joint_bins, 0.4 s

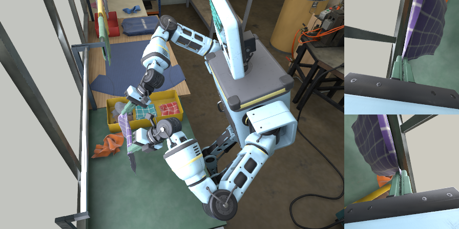R joints 139 21 -111 104 64 -56 1, 589 -16 301, 70 22 -68, 69 3 72, 2. L joints 92 43 -54 118 49 -88 -31, 574 187 299, 71 -14 -69, -70 -3 -71, 2. Torso joints 445. Base. Camera 522 714 1086, -14 -65 -75, -98 19 2

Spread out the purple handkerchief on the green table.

128 126 128 126 129 128 127 12 128 129 128 128 128 129 127 9 128 128 128 128
